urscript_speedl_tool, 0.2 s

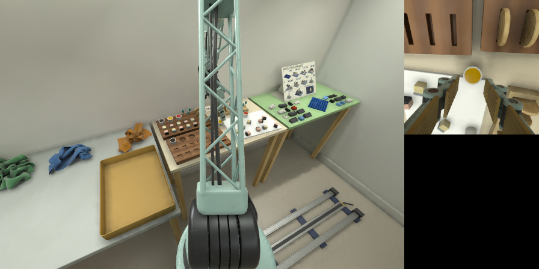R 129 651 917, 29 95 9, -33 1 94, 50. Base. Camera 738, 0 67 74, 100 0 0

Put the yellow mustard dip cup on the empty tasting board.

speedl(in_tool([-0.005, 0.000, 0.013, 0.00, 0.00, 0.00]), a=5)
rq_move(183)
set_base([0.000, 0.000, 0.00])
